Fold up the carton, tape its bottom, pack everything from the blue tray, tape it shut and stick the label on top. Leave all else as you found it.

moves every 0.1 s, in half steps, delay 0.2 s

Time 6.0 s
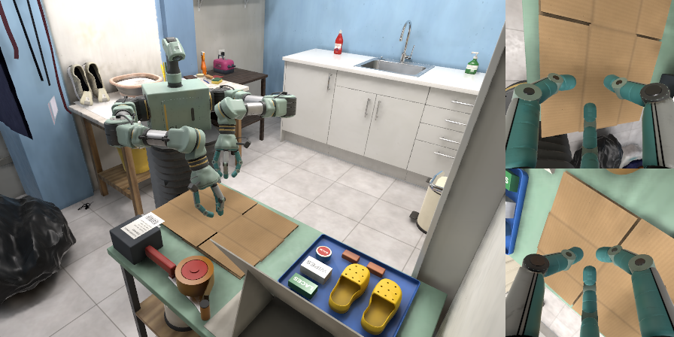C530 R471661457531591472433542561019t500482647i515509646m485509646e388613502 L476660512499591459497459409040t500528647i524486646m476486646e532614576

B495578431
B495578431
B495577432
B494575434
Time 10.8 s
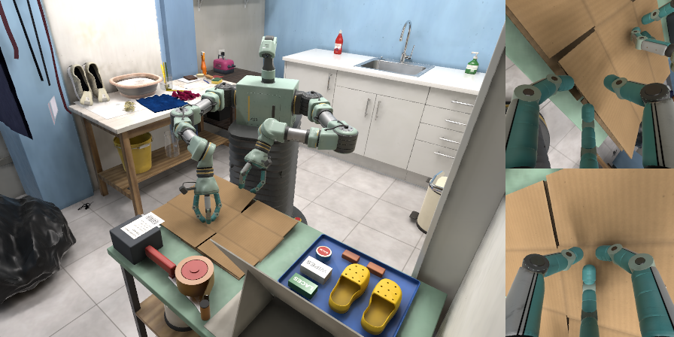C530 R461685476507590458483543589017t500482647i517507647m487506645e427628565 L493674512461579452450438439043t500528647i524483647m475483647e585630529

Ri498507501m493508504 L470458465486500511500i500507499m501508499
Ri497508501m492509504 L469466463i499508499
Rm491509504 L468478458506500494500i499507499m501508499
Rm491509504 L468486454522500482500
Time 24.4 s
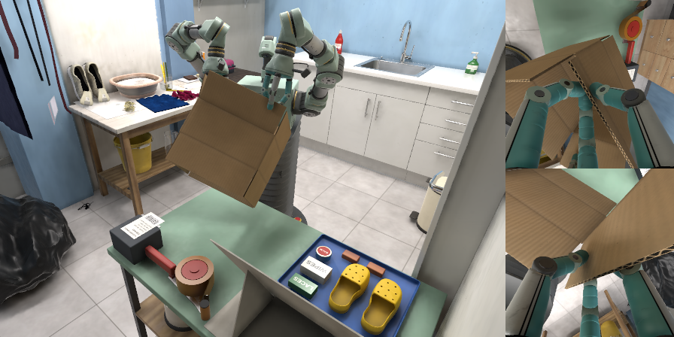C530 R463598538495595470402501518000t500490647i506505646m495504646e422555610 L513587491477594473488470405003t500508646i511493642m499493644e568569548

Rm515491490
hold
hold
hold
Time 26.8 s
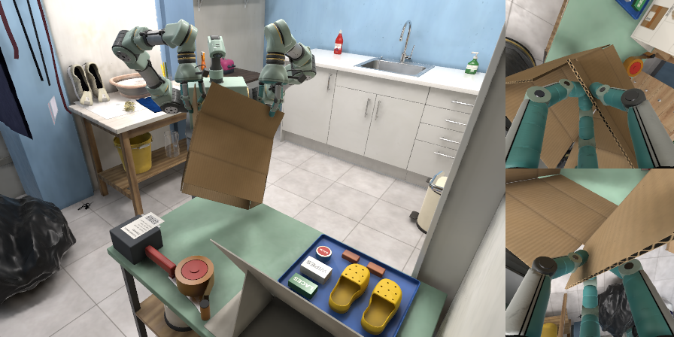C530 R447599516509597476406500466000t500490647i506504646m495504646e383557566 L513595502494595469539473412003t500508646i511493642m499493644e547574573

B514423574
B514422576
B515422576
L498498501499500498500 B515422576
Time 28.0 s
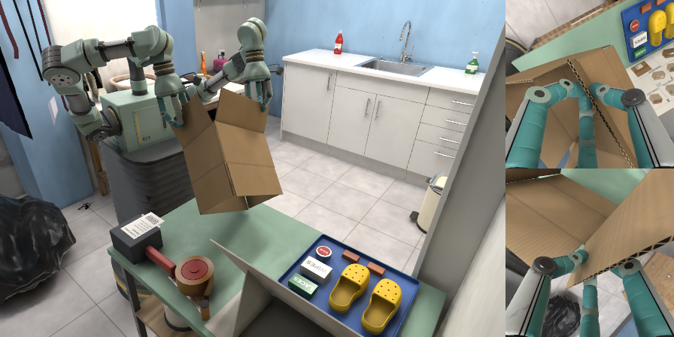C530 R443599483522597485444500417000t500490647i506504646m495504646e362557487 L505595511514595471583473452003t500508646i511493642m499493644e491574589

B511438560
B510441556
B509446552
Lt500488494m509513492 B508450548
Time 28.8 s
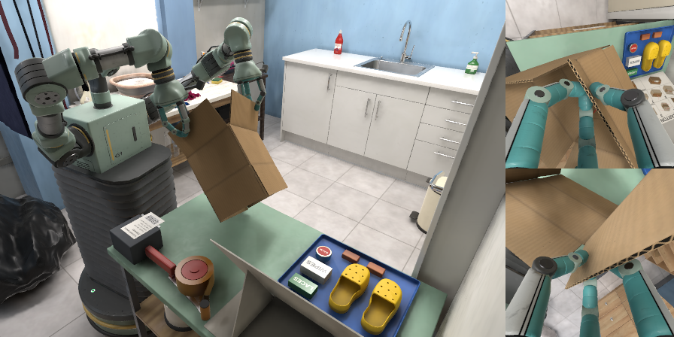C530 R449599468525597493472500404000t500490647i506504646m495504646e371557445 L500595513522595477594473480003t500508646i511493642m499493644e461574583

B503475524
B502480519
B502486514
B501492509
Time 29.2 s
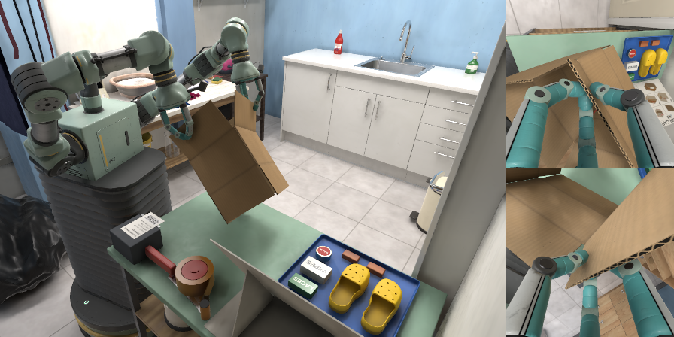C530 R451599464525597495480500402000t500490647i506504646m495504646e376557434 L498595513524595479595473487003t500508646i511493642m499493644e454574580

hold
hold
hold
hold
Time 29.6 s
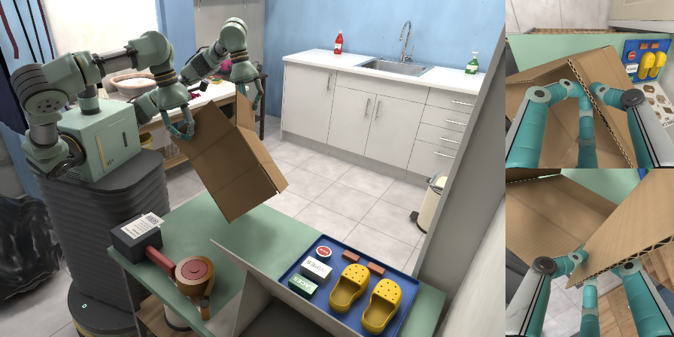C530 R452599464526597495482500402000t500490647i506504646m495504646e378557431 L498595514525595479596473489003t500508646i511493642m499493644e451574579

hold
R475498524 L473496525
R451498550 L449496551
R431498576 L430494574
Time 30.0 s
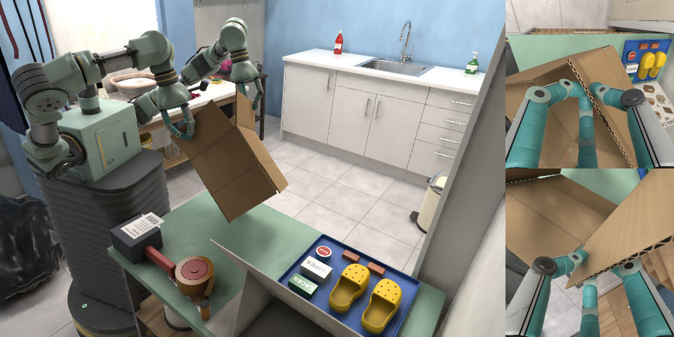C530 R452599464526597495482500402000t500490647i506504646m495504646e377557431 L498595514525595479596473489003t500508646i511493642m499493644e451574579

R422496584 L424496583
R424496583 L424496583
R426498579 L424498580
R427498576 L425498577
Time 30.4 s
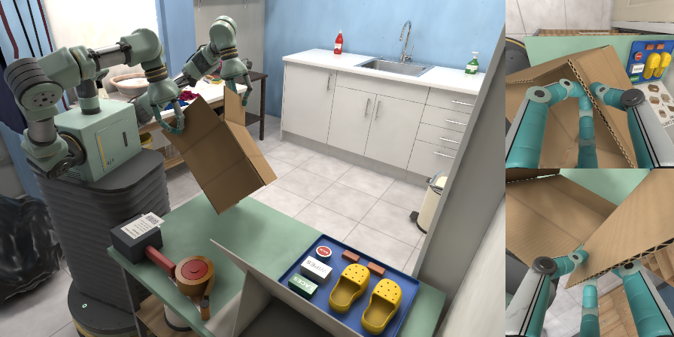C530 R441599475526596495482500402000t500490647i506505646m495504646e374554432 L487595525525594479595472489003t500508646i511493642m499493644e450574592

R428498575 L425498577
R428500575 L427498576
R434504569e491482528 L432502570
R452516549e497490518 L450514548
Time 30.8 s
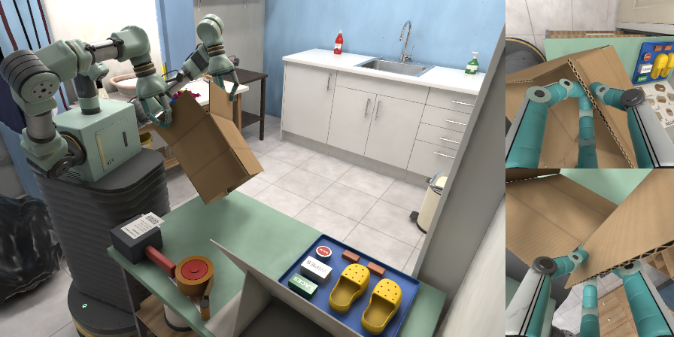C530 R430599488526596495482500402000t500490647i506505646m495504646e371551436 L475595538525594479595472490003t500508646i511493642m499493644e446576607

R477526523 L475526524
R516518495500502500500 L519524496501502502500
R551504472501504497500 L558516472502506503500
R580494455500506496500 L590510451503508505500
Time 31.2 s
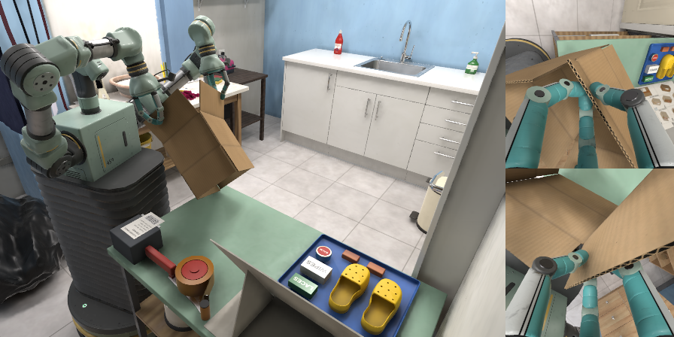C530 R423602496526596495482499402000t500490647i506505646m495504646e370549440 L468598546525594479596472490003t500508646i511493642m499493644e443578617

R592494443499508494500 L603510439505510504500
R590504437498508492500 L604516429505508504500t500487493m509511492
R579510437498506492500i485490489 L593520429504508502500
R552510455499504494500 L562516447501506502500
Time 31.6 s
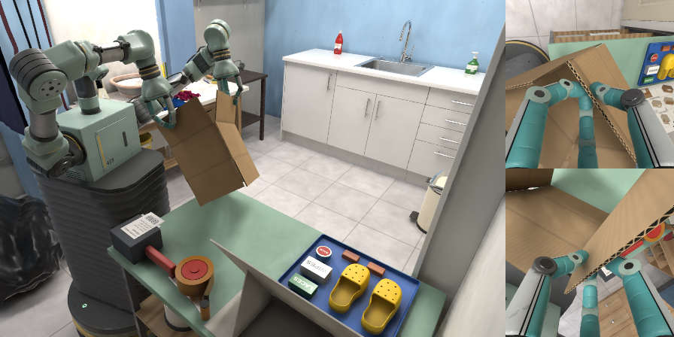C530 R436602489527596494478500402000t500490647i506504646m495504646e374551439 L482600539521596479596476485003t500509647i511493642m499493644e447579609

R525506476 L529508471
hold
hold
hold
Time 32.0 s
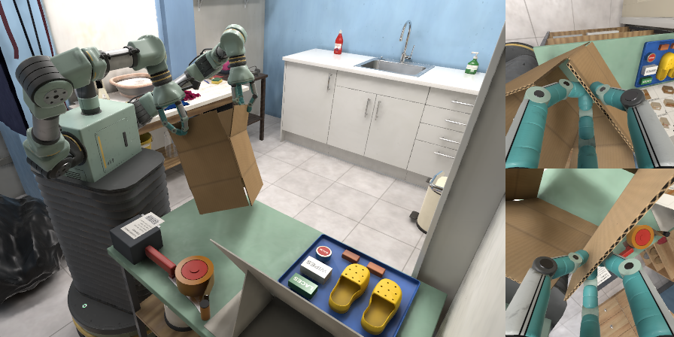C530 R445604482530595493476500403000t500490647i506505646m495504645e378554437 L493603530518596480596478481003t500509647i511493642m500493644e452579597

hold
R518510475499502498500 L524510470500502500500
R536522451500504496500 L549520441501506502500
R548540427499508494500 L566534412504508502500
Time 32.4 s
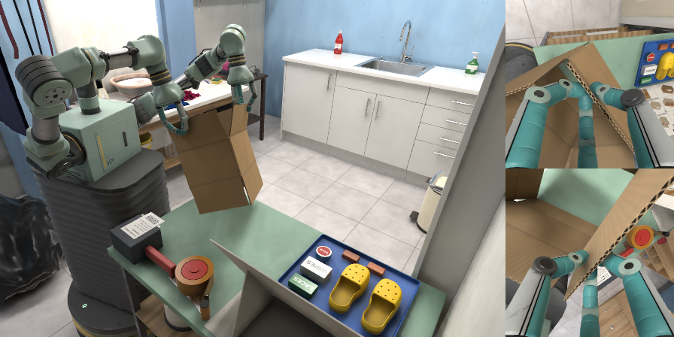C530 R445603482530595492476500403000t500490647i506505646m495504645e378554437 L493603531519596480596477481003t500509647i511492642m500493644e452579597

R547552419498508492500 L568544399505510504500
R534558420498508492500 L557548396505510504500
R522560427498506492500e502534452 L544548402502510503500
R509556437499506494500 L531546412501508502500t500486492
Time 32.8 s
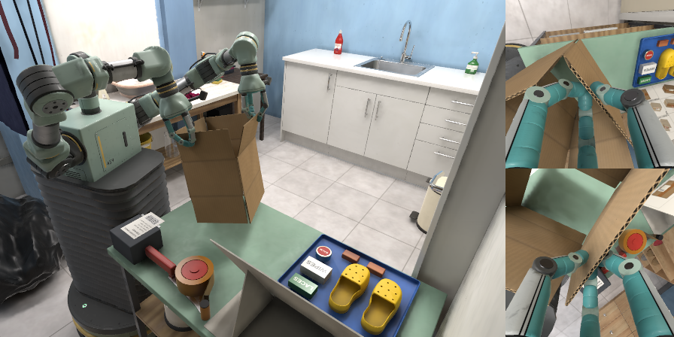C530 R453610471532594490472500404000t500490646i506505646m495504645e380558432 L503608517515597481595481477004t500509647i511492642m500493644e455580582

R503550450499506494500 L521540425501506502500
R499532468 L513526451m507512493
R498516485 L506514475
hold
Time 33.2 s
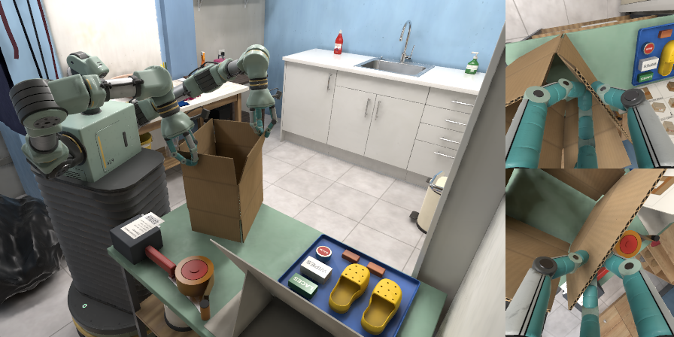C530 R455620461535593489469500405000t500490646i506505646m495504646e379563424 L509616503512598482595483472004t500510647i512492642m501493644e456584562

hold
hold
hold
R506498494 L506500494
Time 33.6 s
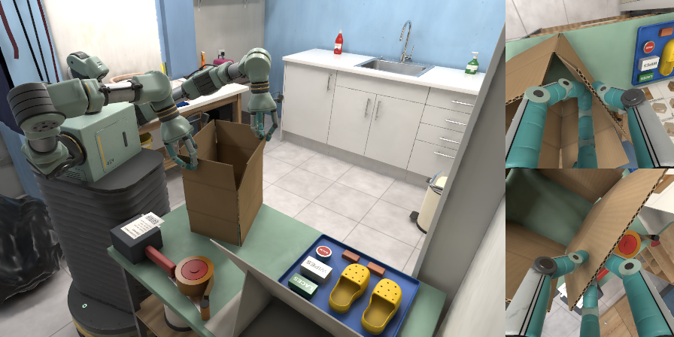C530 R455621459536593489468501405000t500490646i505505646m495504646e379564422 L509617501512598482594483472004t500510647i512492642m501493644e455585557

R512498486 L512498488
R517498481 L516500484
R515498482 L513498483
R509498488 L507498489
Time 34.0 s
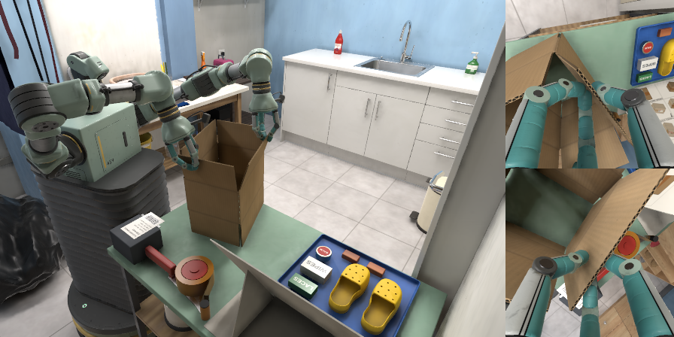C530 R456621458536593489468500405000t500490646i505505646m495504646e379565422 L511617499512598482595484472004t500510647i512492642m501493644e455585555

hold
hold
hold
hold
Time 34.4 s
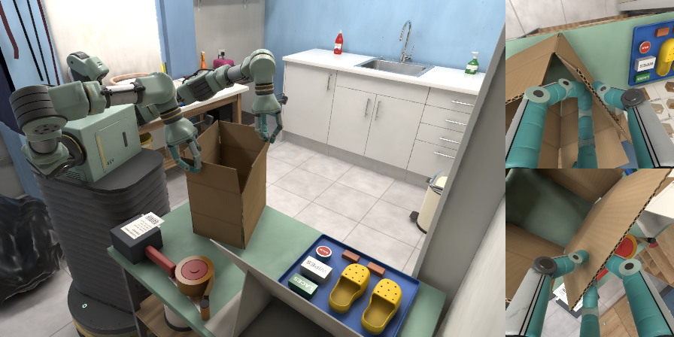C530 R458621456536593489468501405000t500490646i505505646m495504646e380566421 L513617497511598482595484472004t500510647i512492642m501493644e452586545

L498498504
hold
hold
hold
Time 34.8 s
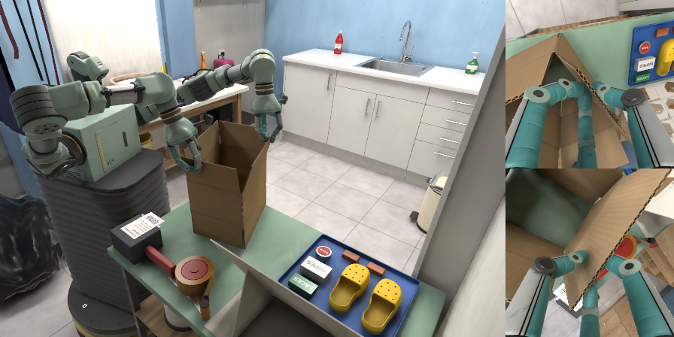C530 R458621456536593489468501405000t500490646i505505646m495504646e380566421 L513617497512598482595483472005t500510647i512492642m501493644e452586545

R502498508490512518500 L496504505
R509498515479524536500 L496508505
R516498528466526548500 L496508505
R520498537460518547500
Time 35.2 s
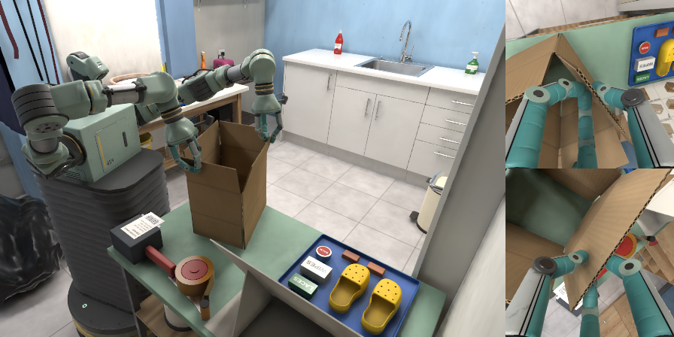C530 R458621456531594486466497406000t500490646i505505646m495504646e380565422 L513617497512598482594483472004t500510647i512492642m501493644e452587545

R511500531469508535500
R504500519
hold
R497500499498500501500
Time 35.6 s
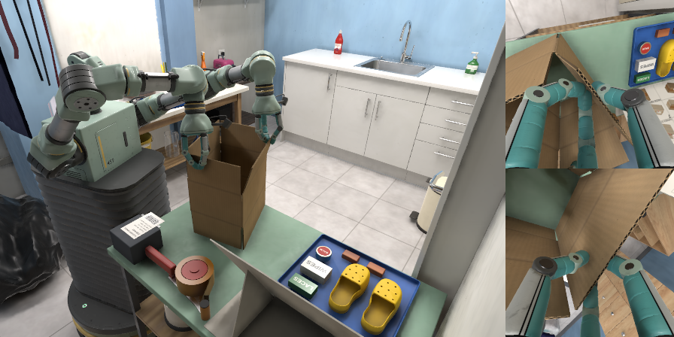C530 R461621460506594466460471413000t500491646i505506646m495505646e394560445 L513618498512598482595483472004t500510647i512492642m501493644e453587547

R496500498
hold
R496502498506498494500t500520488i476483480m524484481
R493502497516496484500t500528480i467478466m533479467
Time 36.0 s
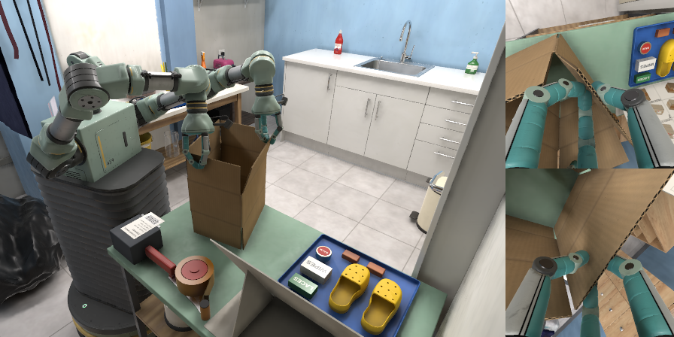C530 R461621460505594465460470414000t500491646i505506646m495505646e395560448 L513618497512598482595483472004t500510647i512492642m501493644e453587547

R496504500513496487500t500529479i467478465m533479466
R503506512494500506500
R512508528475502524500t500528480
R520512542465502530500t500527481
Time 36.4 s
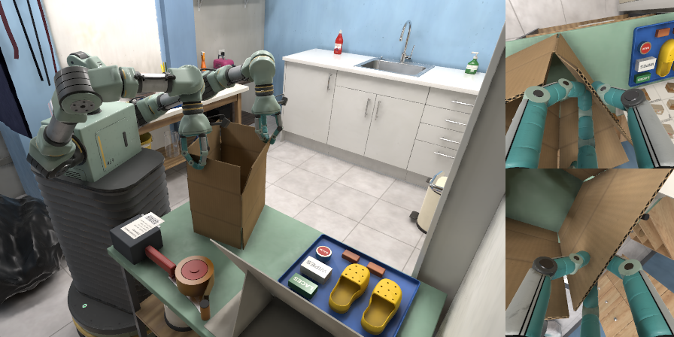C530 R460621460511595471459477412000t500492645i505506646m495505646e393561443 L513618497512598482595483472005t500510647i512492642m501493644e453587547

R521516548468502524500
R519522547478500513500i467478466
R516526542484498507500
R513532537483496503500e539534549
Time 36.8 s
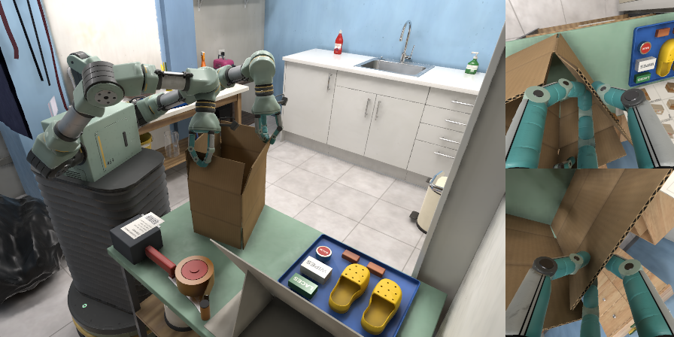C530 R463622466497589454462457418000t500492645i505505646m495505645e401562459 L513618498512598482595483472004t500510647i512492642m501493644e453587547

R510538536473494505500t500528480e544542555
R510544536459492510500e550554568
R507542531461494512500e547554567
R505532520475496508500
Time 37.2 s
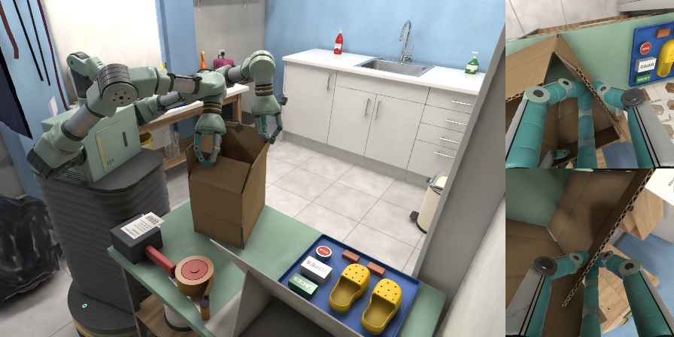C530 R466626471496582443465446424000t500491646i505506646m496506645e406565470 L513618498512598482595483472005t500510647i512492642m501493644e453587547

Rt500530478
hold
hold
R490506494503494501500
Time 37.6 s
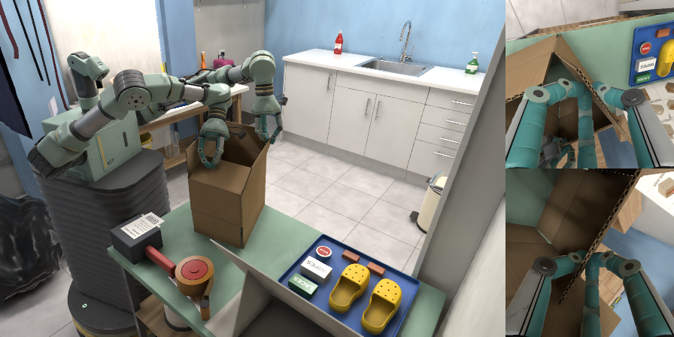C530 R467629474493572431468432433001t500490647i505506646m496506645e411571479 L513618498512598482595483472005t500510647i512492642m501493644e453587547

R484508489501490502500e498496466
R476514484493484504500e499498463
R473524479486482508500e503504470
R473530474480480510500
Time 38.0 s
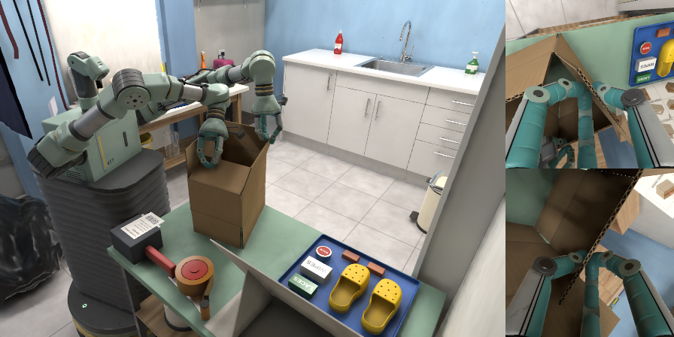C530 R466629474495571430471432433000t500490647i505505646m496506645e411571479 L513618498512598482595484472005t500510647i512492642m501493644e453587547

R475534473477482512500
R481536479474486511500e513518506
R487536487476492510500e523530515
R492530491482496506500e521530508
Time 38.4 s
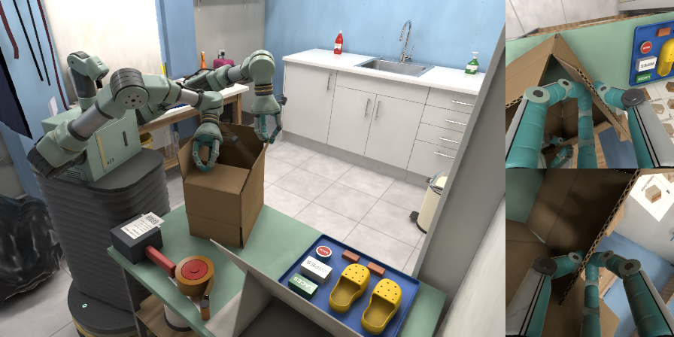C530 R463631471499561421481422440000t500490647i505505646m496506645e410570477 L512618498511598482595484472005t500510648i511492642m500493644e453587547

hold
R493516488
hold
hold
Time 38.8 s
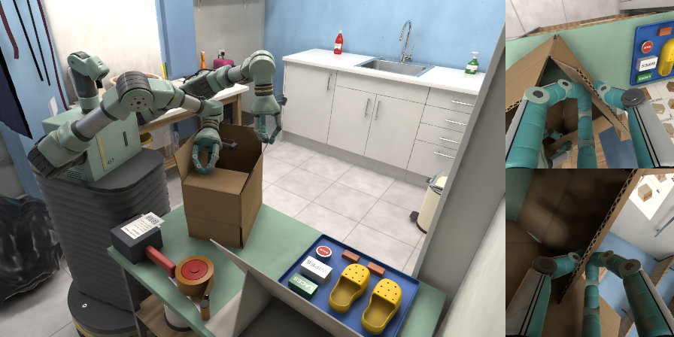C530 R462634471498553415484416448001t500490647i505505646m496506645e413573481 L512618498511598481595484472006t500510648i511491642m500492644e453587547

hold
R485506479511494498500
R478500471517492497500
R478506471508492498500
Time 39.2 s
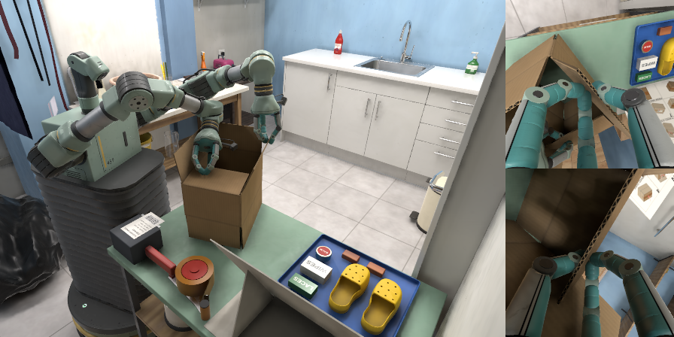C530 R462634471499553415484416448001t500490647i505505646m496506645e413573481 L512618498511598481595484472006t500510648i511491642m500492644e453587546

R484514484496494500500
R491518496490496503500 Li495507498m509514492
R493516497495496503500m531478468
hold
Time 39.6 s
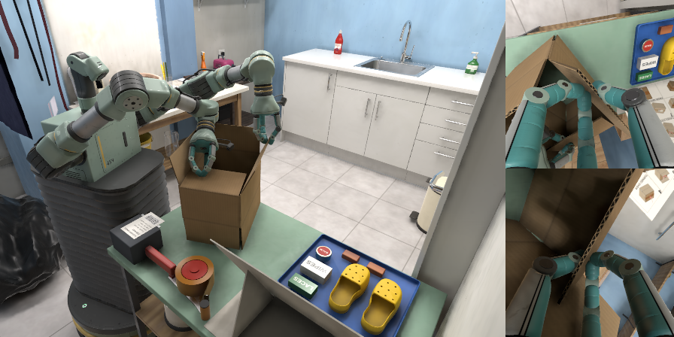C530 R460634468501554416485417446001t500490647i505505646m497506645e411571476 L511618497510598482595485471007t500511648i511490642m499491644e453587546

hold
hold
hold
R498516497499494498500t500517491i481487486m518487487
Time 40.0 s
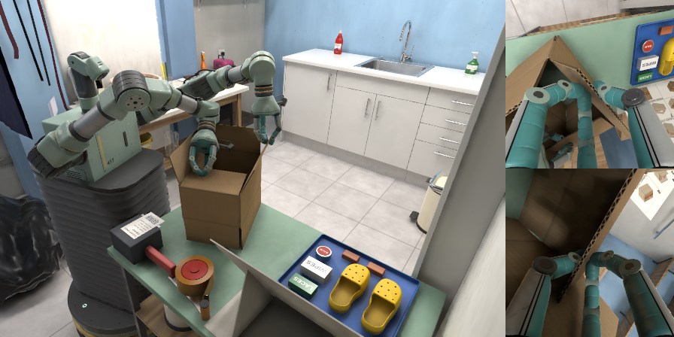C530 R460634469500553415486416447001t500490647i505506646m497506645e411571477 L512618497510598482595485471006t500511648i510491642m499492644e453587546

R502518503t500501500i499500500m501500500
R505522504498492497500t500498500i501501500m499501500
R505520501t500497500i502501500m498501500
R505518501498494497500t500496499i502500499m497500499
